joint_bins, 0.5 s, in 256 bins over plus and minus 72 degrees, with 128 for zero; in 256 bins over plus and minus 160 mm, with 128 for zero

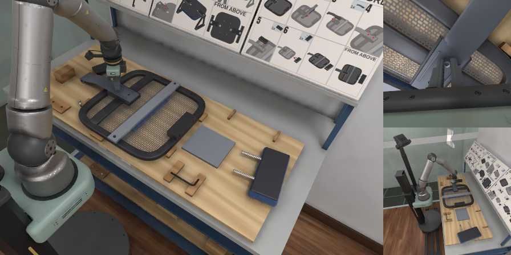R joints -22 27 -6 115 5 39 62, 480 131 825, 0 0 -100, 76 65 0, 10. Torso joints 431. Base. Camera -154 -607 1628, 58 34 -74, 55 -83 5

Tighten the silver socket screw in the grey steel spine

106 131 100 128 148 131 224 1 128 128 128 128
